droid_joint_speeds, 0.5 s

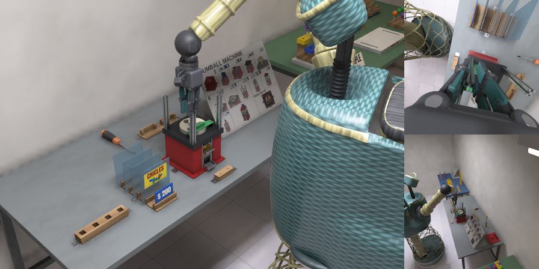R joints 152 32 29 127 -48 -52 -20, 558 -162 287, -4 6 -100, 95 -32 -6, 15. Torso joints 596. Base. Camera -139 1202 1191, 36 -75 -55, -90 -43 0

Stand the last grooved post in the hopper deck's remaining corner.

[0.01, -0.10, 0.03, 0.03, -0.07, 0.02, 0.13, 1.00, -0.001, 0.000, 0.000, -0.002]
